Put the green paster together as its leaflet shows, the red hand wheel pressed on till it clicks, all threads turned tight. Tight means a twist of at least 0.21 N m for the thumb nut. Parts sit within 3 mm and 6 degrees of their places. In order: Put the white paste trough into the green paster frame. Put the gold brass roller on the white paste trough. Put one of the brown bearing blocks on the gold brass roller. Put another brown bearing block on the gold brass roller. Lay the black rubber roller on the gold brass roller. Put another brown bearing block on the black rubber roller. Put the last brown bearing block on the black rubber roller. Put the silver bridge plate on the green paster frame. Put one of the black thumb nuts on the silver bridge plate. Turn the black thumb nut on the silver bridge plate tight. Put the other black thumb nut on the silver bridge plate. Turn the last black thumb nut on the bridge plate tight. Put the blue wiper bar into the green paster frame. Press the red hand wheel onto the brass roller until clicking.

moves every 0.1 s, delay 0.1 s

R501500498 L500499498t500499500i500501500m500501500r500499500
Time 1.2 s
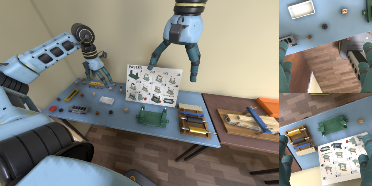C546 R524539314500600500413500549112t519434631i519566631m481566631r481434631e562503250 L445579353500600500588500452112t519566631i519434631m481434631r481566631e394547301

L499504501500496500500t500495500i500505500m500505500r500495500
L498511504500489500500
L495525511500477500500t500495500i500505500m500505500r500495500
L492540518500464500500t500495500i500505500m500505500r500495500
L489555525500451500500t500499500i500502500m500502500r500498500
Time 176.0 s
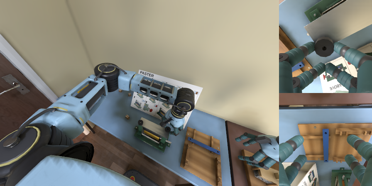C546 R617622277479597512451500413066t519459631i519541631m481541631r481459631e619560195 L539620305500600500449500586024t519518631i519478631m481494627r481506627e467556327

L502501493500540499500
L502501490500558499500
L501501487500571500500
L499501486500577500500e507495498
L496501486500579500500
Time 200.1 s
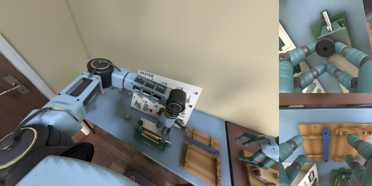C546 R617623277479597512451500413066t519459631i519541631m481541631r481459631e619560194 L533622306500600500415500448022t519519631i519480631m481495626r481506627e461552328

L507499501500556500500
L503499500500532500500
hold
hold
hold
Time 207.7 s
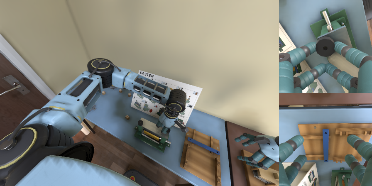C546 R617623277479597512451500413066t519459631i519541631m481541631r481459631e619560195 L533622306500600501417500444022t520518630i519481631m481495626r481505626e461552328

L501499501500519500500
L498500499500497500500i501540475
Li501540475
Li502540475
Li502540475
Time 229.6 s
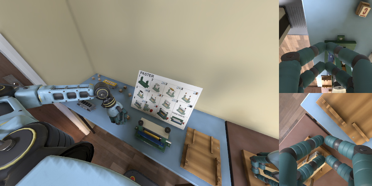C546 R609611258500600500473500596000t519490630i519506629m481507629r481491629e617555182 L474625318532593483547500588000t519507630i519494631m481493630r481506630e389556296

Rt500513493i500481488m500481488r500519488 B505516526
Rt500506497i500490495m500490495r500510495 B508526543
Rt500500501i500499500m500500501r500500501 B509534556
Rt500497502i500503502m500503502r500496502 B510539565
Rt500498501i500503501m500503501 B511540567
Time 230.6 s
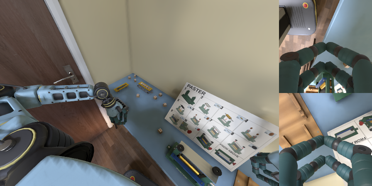C547 R609610257500600500472500596000t519493629i519504628m481505628r481494628e617555180 L474626317532593483547500588000t519507630i519494630m481493630r481506630e390555294

Rt500503499i500495498m500494498r500505498 Li500504499
Rt500497501i500503501m500503501r500497501
Ri500503501r500497501
hold
Rt500505498i500493497m500493497r500507497
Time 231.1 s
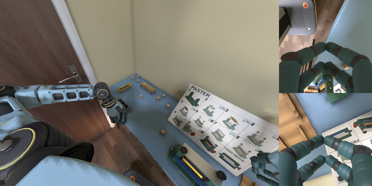C546 R609611258500600500472500596000t519491630i519506629m481507629r481492629e616555182 L473625318531593483547500588000t519507630i519494631m481493630r481506630e388556296

Rt500514494i500481490m500481490r500519490
Rt500518490i500475483m500474483r500526483
Rt500513493i500481488m500481488r500519488
Rt500506497i500491495m500490495r500510495
Rt500499500i500501500m500500501r500500501
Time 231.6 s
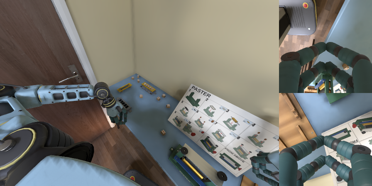C546 R609611258500600500472500596000t519493628i519503628m481505628r481495628e616555182 L474625318532593483547500588000t519507630i519494631m481493630r481506630e389556296

Rt500497501i500503501m500503501r500497501
hold
Rr500499500
Rt500506498i500492496m500491496r500509496
Rt500514494i500480489m500480489r500521489
Rt500518490i500475483m500474483r500526483
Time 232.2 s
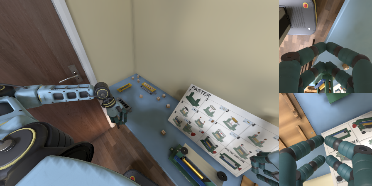C546 R609611258500600500472500596000t519491629i519505628m481507629r481493629e617555182 L474625318532593483547500588000t519507630i519494631m481493630r481506630e389556296

Rt500512494i500482489m500481489r500518489
Rt500505498i500492496m500491496r500509496
Rt500498501i500502501m500501501r500499501
Rt500498501i500503502m500502501r500497501
hold
Rt500501500i500499500m500498499r500502499
Rt500510495i500486492m500486492r500515492
Rt500517491i500476484m500475484r500525485
Rt500517490i500476483m500475483r500525484
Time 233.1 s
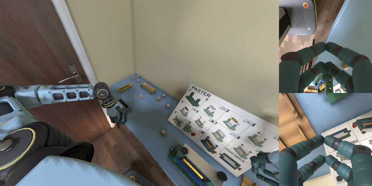C546 R609611258500600500472500596000t519492629i519504628m481506629r481493628e617555182 L474625318532593483547500588000t519507630i519494631m481493630r481506630e389556296

Rt500510495i500485491m500484491r500515491
Rt500503499i500495497m500494497r500506497
Rt500497501i500503501m500502501r500497501
Rt500497501m500503501
Ri500502501
Rt500503498i500495497m500495497r500505497
Rt500512494i500483490m500482490r500517490
Rt500518490i500475483m500475483r500525483
Rt500513494i500482489m500481488r500519489
Rt500506497i500491495m500490494r500510495 Li500503498
Rt500499501i500501501m500500501r500500501
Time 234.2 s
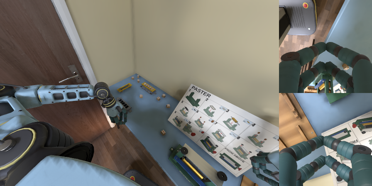C546 R609611258500600500472500596000t519492628i519504627m481506628r481494628e617555182 L474625318532593483547500588000t519507630i519494630m481493630r481506630e389556296

Rt500497502i500504502m500503502r500497502
Rm500503501 Lm500503499
hold
Rt500508496i500489494m500488494r500512494
Rt500516491i500477486m500477486r500523486
Rt500517490i500476484m500476484r500524484 L497500504501497500500t500507502i500495502m500494502r500506502
Rt500509496i500486493m500486492r500514492 L493501511502494500500t500531506i500469507m500468506r500532507
Rt500502499i500496498m500495498r500505498 L485502524503487501500t500550503i500445503m500445503r500556503
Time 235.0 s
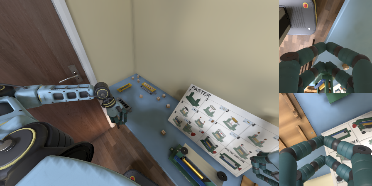C546 R609611258500600500472500596000t519493628i519503627m481505628r481495628e617555182 L474625318532593483547500588000t519508631i519493630m481492631r481507631e389556296

Rt500497502i500503502m500503502r500497502 L477503537505481501500t500550497i500446498m500446498r500555498
Rr500497501 L470504549506474500500m500464494r500537494
Ri500503501 L465505559508469498500t500514496m500484495r500517495
Rt500505498i500493497m500493497r500507497 L462506564508465497500
Rt500514493i500482489m500481489r500520489 L460506567508464495500i500498499m500499499r500501499
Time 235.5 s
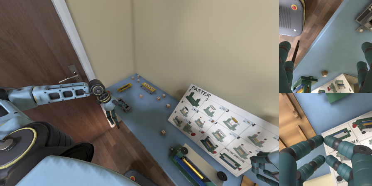C546 R609611258500600500472500596000t519490630i519506629m481507629r481491629e617555182 L465627333534594498522494597112t519565631i519436632m481434632r481565632e387556291

Rt500518489i500475483m500474482r500526483 L459506568508464493500
Rt500513493i500482488m500481488r500519488 L459506569508464491500e500502498
Rt500506498i500491496m500490495r500510495 L458506569508464490500e502504503
Rt500499501i500501501m500500501r500500501 L458507569508465488500t500499500m500501500r500499500
Rt500497501i500503501m500503501r500497501 L459507568508466486500
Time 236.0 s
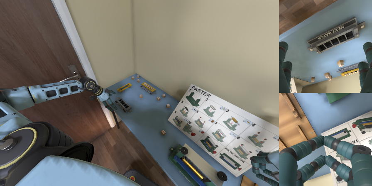C546 R609611258500600500472500596000t519493629i519503627m481505628r481494628e617555182 L450629361538589524473486595112t519566631i519434631m481434631r481566631e386556290

Ri500503501 L459506568508467484500
Rt500499500i500501500m500500499r500500499 L460506568508468482500
Rt500509496i500487493m500487493r500513493 L460506568508469480500
Rt500517491i500476485m500476485r500524485 L463511563507472481500
Rt500517491i500477485m500476485r500524485 L466517556506475483500
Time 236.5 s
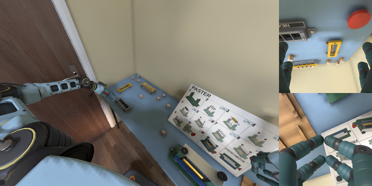C546 R609611258500600500472500596000t519491629i519505628m481506628r481493628e617555182 L435632389542577548432491573112t519565631i519434631m481435631r481565632e390556297

Rt500510495i500486492m500485492r500514492 L474524541505482488500
Rt500503499i500496498m500495498r500505498 L484528525504488493500
Rt500498501i500503501m500502501r500497501 L492523511
Rt500498501i500503501m500502501r500497501 L497514503
Rt500498501i500502501r500498501 L499506500
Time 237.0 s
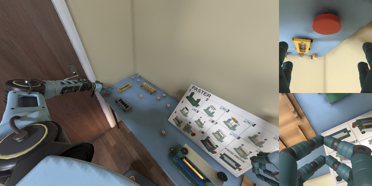C546 R609611258500600500472500596000t519492629i519504628m481506629r481493628e617555181 L426641405541567562416501555112t519565631i519434631m481435631r481565632e399560308

Rt500504498i500494497m500494497r500507497
Rt500513494i500482490m500482490r500519490
Rt500518490i500476484m500475483r500525484
Rt500512494i500483490m500482489r500518490
Rt500505498i500492496m500492496r500508496
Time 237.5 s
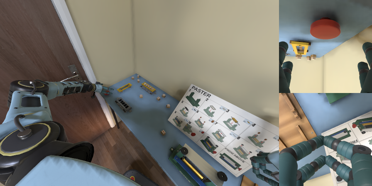C546 R609611258500600500472500596000t519493629i519503627m481505628r481495628e617555181 L426642405540567563416500554112t519565631i519434631m481435631r481565632e400561308

Rt500498501i500502501m500502501r500498501 Lt500495500i500505500m500504500r500496500
Rt500497501i500504501m500503501r500497501 L501504500t500488500i500512500m500511500r500489500
Ri500503501r500497501 L502509500t500488500i500512500m500511500
Rt500501499i500498499m500497499r500502499 L502515500t500489500i500511500m500510500r500490500
Rt500510495i500485492m500485492r500515492 L502517500t500489499i500511499m500510499r500490499
Rt500518490i500475484m500475484r500525484 L501515500t500489500i500511500m500510500r500490500
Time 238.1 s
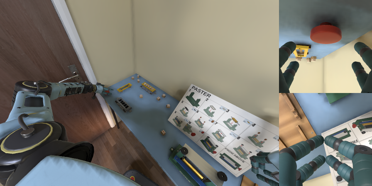C546 R609611258500600500472500596000t519491629i519505628m481507629r481492628e617555181 L426646406540567562416500554088t519551631i519447631m481447632r481553632e401563309

Rt500515492i500479487m500478486r500522486 L500511499t500488500i500512500m500511500r500490500
Rt500508497i500489494m500488493r500512494 Lt500487500i500512500m500511500r500489500
Rt500501500i500498499m500497499r500503499 Lt500488500i500512500m500511500r500489500
Rt500497502i500504502m500503502r500497502 Lt500488500i500512500m500511500r500490500
Rm500503501r500497501 Lt500489500i500512500m500512500r500489500
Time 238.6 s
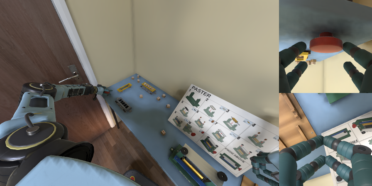C546 R609611258500600500472500596000t519492629i519504627m481506628r481494628e617555181 L426649406540567563416500554052t519532631i519464631m481462631r481538632e403566311

Lt500495500i500511500m500512500r500488500
Rt500507497i500491496m500490495r500510495 Lt500497499i500505499m500504499r500496499
Rt500515492i500479488m500479488r500521488 Lt500488497i500519495m500515496r500485496
Rt500518490i500475484m500474484r500525484 Lt500478493i500532489m500526490r500474490
Rt500511495i500484491m500483491r500516491 Lt500475490i500537485m500530487r500470487
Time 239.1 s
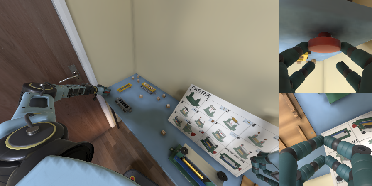C546 R609611258500600500472500596000t519493629i519503628m481505628r481494628e617555181 L426649406540567563416500554043t519528631i519469631m481478630r481523630e403566311

Rt500504499i500494497m500493497r500507497 Lt500473490i500539484m500523489r500476489
Rt500498501i500503501m500503501r500498501 Lt500473490i500540483m500511495r500489495
Rt500498501i500503501r500498501
Rr500498501
Rt500502499i500498499m500497499r500503499 L500498499
Rt500511495i500485492m500484492r500515492 L501488498501500501500
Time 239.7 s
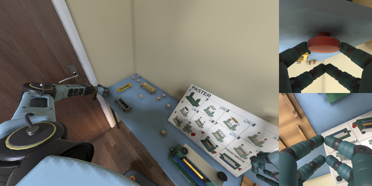C546 R609611258500600500472500596000t519490630i519506629m481508629r481492629e617555181 L426649406540567563416500554042t519526630i519469631m481495624r481506624e403566311

Rt500518490i500475484m500474484r500526484 L503475496501501503500t500474491i500539484m500508496r500491496
Rt500515492i500478486m500478486r500522486 L509469491501503506500
Rt500508496i500488493m500487493r500513493 L516471484501506509500
Rt500501500i500498499m500497499r500503499 L521475480502508512500t500475492i500538485r500492496
Rt500497501i500503501m500503501r500497501 L524479478502509513500
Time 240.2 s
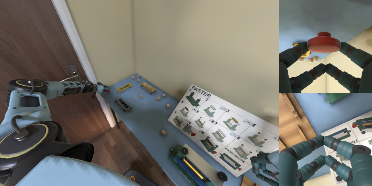C546 R609611258500600500472500596000t519493629i519503628m481505628r481494628e617555181 L429642404538569562417495556042t519526630i519469631m481495624r481506625e399559308

Ri500503501 L526483476502510514500i500537486m500507497r500493497
L527486475502511514500t500476492r500494497
Rt500507497i500491496m500490495r500510495 L527488475502511515500i500536486m500506497
Rt500515493i500479488m500479488r500521488 L528488475503511515500t500477493i500535488m500505498r500495498
Rt500518490i500475483m500475483r500526483 L536485468503514520500r500496498
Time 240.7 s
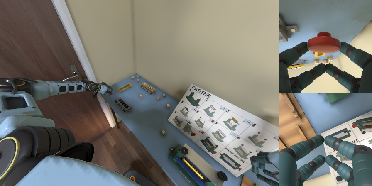C546 R609611258500600500472500596000t519491629i519505628m481507629r481493629e617555181 L438636394533574559428479567042t519526631i519469631m481494625r481506625e393555302

Rt500512494i500482489m500482489r500518489 L546482459503519525500t500478493i500534488m500504498
Rt500505498i500492496m500491496r500509496 L555478452502524530500i500534488r500496498
Rt500498501i500502501m500501501r500499501 L560476448502527532500t500479494i500533489m500503499r500497499e508493512
Rt500497501i500503501m500503501r500497501 L561476445500528532500r500498499
L562477444499529532500
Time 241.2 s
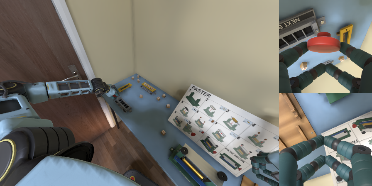C546 R609611258500600500472500596000t519492629i519504628m481506629r481494628e617555182 L456629378522581554459457581042t519526631i519468631m481494625r481507625e392556300

Rt500501500i500499500m500498499r500502499 L562477443497530531500t500480494i500531490m500502499r500498499e534483540
Rt500510495i500486492m500485492r500514492 L563478443496531531500m500501499r500499499e543490544
Rt500518490i500476484m500475484r500525484 L563479441493531530500t500481495i500530491e555491546
Rt500516491i500478485m500477485r500523485 L564480441492532529500i500529491m500500499e566485546
Rt500509496i500487493m500487493r500514493 L564480441491532528500e578478543
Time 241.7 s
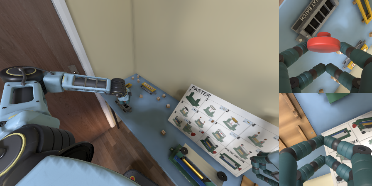C546 R609611258500600500472500596000t519493628i519503627m481505628r481494628e617555182 L480620356505588547513453587042t519526631i519468631m481494625r481507625e405550315

Rt500502500i500497499m500496499r500504499 L563479442490533528500i500530490m500501499
Rt500497502i500503502m500503502r500498502 L559480445489531526500
Rm500502501r500498501 L553483450489528523500
Ri500502501 L541487460491522517500e563486508
Rt500506497i500492496m500492495r500508495 L528491471493515512500e546487502
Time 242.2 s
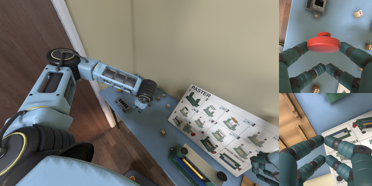C546 R609611258500600500472500596000t519490630i519506629m481507629r481492629e616555181 L503612334489592538561476575042t519527631i519469631m481493625r481507625e436542328

Rt500514492i500480488m500480488r500520488 L516494482495509507500e529489499
Rt500518489i500475483m500475483r500525483 L507497491
Rt500512494i500482489m500482489r500518490
Rt500505498i500492496m500492496r500508496
Rt500498501i500502501m500502501r500498501
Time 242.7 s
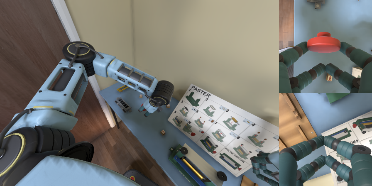C546 R609611258500600500472500596000t519493628i519503627m481505628r481495627e616555181 L510610327483592534573488567042t519527631i519469631m481493625r481507625e449538328

Rt500497501i500503501m500503501r500497501
Rt500498501
Rt500501500i500499500m500499500r500501500
Rt500510496i500486493m500486493r500514493 L498500500
Rt500518491i500476485m500475485r500525485 L497500501
Rt500516491m500477485r500523486
Rt500509496i500487493m500487493r500513493
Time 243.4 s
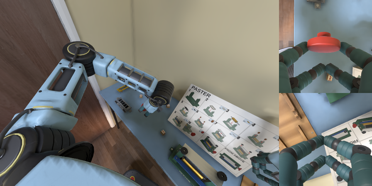C546 R609611258500600500472500596000t519493629i519503628m481505628r481494628e616555181 L510610327484593534573488567042t519527631i519469631m481493625r481507625e448538328

Rt500502499i500497498m500496498r500503498
Rt500497501i500503501m500503501r500497501
Rr500497501
hold
Rt500505498i500493497m500493497r500507497 B498497500
Rt500513494i500481490m500481490r500519490 B493491500
Rt500518490i500475483m500474483r500526484 B487482500
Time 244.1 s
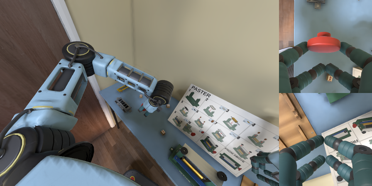C546 R609611258500600500472500596000t519491629i519505628m481507629r481492628e616555181 L510610327484593534573489567042t519527631i519469631m481493625r481507625e448538328

Rt500513493i500481488m500481488r500519489 B481473500
Rt500506497i500491495m500490495r500510495 L502497495501500500500 B476465500
Rt500499500i500501500m500500501r500500501 B471459500
Rt500498501i500503501m500503501r500497501 B467454500
Rt500498501i500503501 B463450500
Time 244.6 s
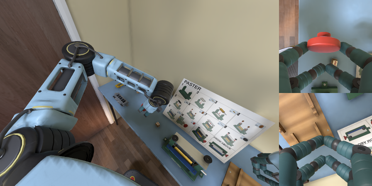C546 R609610257500600500472500596000t519492629i519504628m481506629r481494628e616555181 L510610327484593534573488567042t519527631i519469631m481493625r481507625e448538327

Rt500500501i500501500m500500499r500500499 B461446500
Rt500509496i500487493m500487493r500513493 B460444499
Rt500517491i500476486m500476485r500524486 B460444499
Rt500517491i500476485m500476485r500524485 L500500500 B461446500
Rt500509495i500486492m500485492r500514492 B463448500
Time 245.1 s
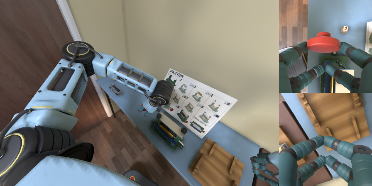C546 R609610258500600500472500596000t519492629i519504627m481506628r481494628e618555178 L510610327484593534573488567042t519527631i519469631m481493625r481507625e450538325

Rt500503499i500496498m500495498r500504498 B466452500
Rt500498501i500503501m500502501r500497501 B469457500
Rt500498501i500504501m500502501r500497501 B473463500
Rr500498501 B479470500
Rt500504498i500494497m500494497r500506497 B485478500
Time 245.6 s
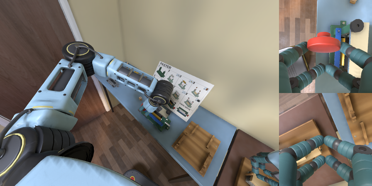C546 R608611258500600500472500596000t519491630i519505628m481507629r481493628e617555180 L510610328484592534573488567042t519527631i519469631m481493625r481507625e448538327

Rt500513493i500482490m500482489r500519490 B491486500
Rt500517490i500475484m500475483r500525484
Rt500513493i500481488m500481488r500519488
Rt500506498i500491495m500490495r500510495
Rt500499501i500501500m500499500r500500501
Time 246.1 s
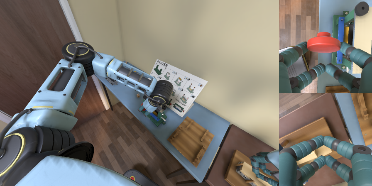C546 R608611258500600500472500596000t519493628i519503627m481505628r481495627e616556183 L510610328484592534573488567042t519527631i519469631m481493625r481507625e447538329

Rt500497502i500504502m500503502r500496502
Rt500497501m500503501r500497501
hold
Rt500508496i500489494m500488494r500512494
Rt500517491i500477486m500477486r500523486
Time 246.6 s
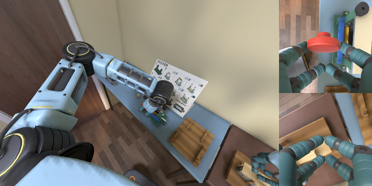C546 R609611258500600500472500596001t519489630i519507629m481508629r481491629e616555182 L510610327484593534573488567042t519527631i519469631m481493625r481507625e448538328

Rt500518490i500475484m500475484r500525484
Rt500510495i500486492m500485491r500515492
Rt500503499i500495498m500494498r500506498
Rt500497502i500504502m500503502r500497502
Rm500503501
hold
Rt500501499i500499499m500499499r500501499
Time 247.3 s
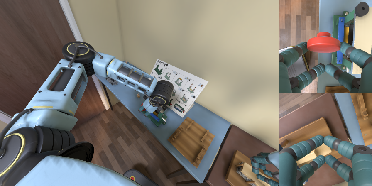C546 R609611258500600500472500596000t519490630i519506629m481508629r481492629e616555181 L510610327484593534573488567042t519527631i519469631m481493625r481507625e448538328

Rt500510495i500486493m500486493r500513493
Rt500518491i500476485m500476485r500524485
Rt500517491i500476485m500476485r500524485
Rt500510495i500486492m500486492r500515492
Rt500503499i500495498m500495498r500505498
Rt500498501i500503501m500503501r500497501
Rt500498501
Ri500502501
Rt500504498i500494497m500493497r500506497
Rt500513494i500482490m500481490r500519490
Rt500518490i500475483m500475483r500525483
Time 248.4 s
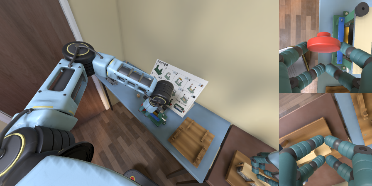C546 R609611258500600500472500596000t519491630i519506628m481507629r481492629e616555181 L510610327484593534573488567042t519527631i519469631m481493625r481507625e448538328

Rt500512493i500482488m500482488r500519488
Rt500505497i500491495m500491495r500509495
Rt500498501i500501501m500501501r500499501
Rt500497502i500504502m500503502r500497502
Rt500498501m500503501r500497501
Rr500499500
Rt500508496i500489494m500489494r500511494
Rt500516492i500478487m500478487r500522487
Rt500518490i500475483m500475484r500525484
